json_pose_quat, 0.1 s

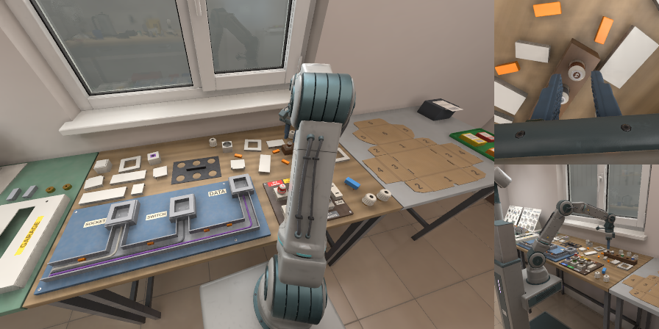R 553 -256 81, 0 0 -100, 85 52 0, 31. Base. Camera 1 124 550, 68 -22 -70, -31 -95 0
{"arm": {"position": [0.553, -0.256, 0.081], "rotation": [0.002, -0.490, -0.872, -0.001], "gripper": 0.031}, "base": [0.000, 0.000, 0.000]}

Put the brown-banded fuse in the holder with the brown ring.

{"arm": {"position": [0.553, -0.256, 0.072]}}
